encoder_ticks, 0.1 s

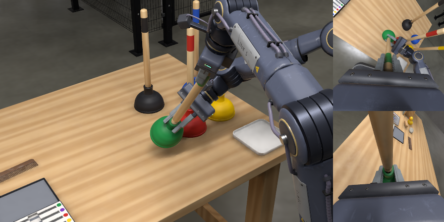R joints -10 46 3 78 44 38 47, 623 47 127, 31 77 -55, 84 6 55, 27. L joints -45 12 -13 77 -21 72 53, 485 80 357, 48 -15 -86, 30 -89 33, 21. Torso joints 407. Camera -97 790 869, 59 -59 -56, -72 -69 -3
1935,2571,2085,2932,2552,2477,2585,27,1537,2187,1900,2919,1807,2869,2657,21,407

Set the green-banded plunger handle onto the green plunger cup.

1935,2570,2085,2933,2552,2477,2584,26,1545,2191,1914,2916,1796,2873,2542,12,407
